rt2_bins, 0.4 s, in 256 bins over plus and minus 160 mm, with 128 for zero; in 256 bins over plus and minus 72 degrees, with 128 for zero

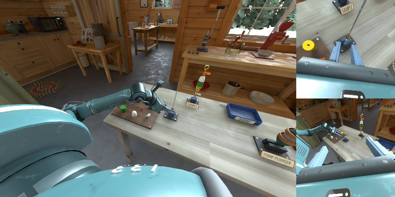R 288 -308 364, 54 79 -28, 83 -56 3, 110. L 481 130 77, 54 -46 -70, -66 -76 0, 28. Base. Head 28 41. Camera 103 40 474, 66 35 -66, 47 -88 0

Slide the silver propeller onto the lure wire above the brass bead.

0 128 128 128 128 128 128 0 112 153 129 128 130 156 191 128 128 128 128 128
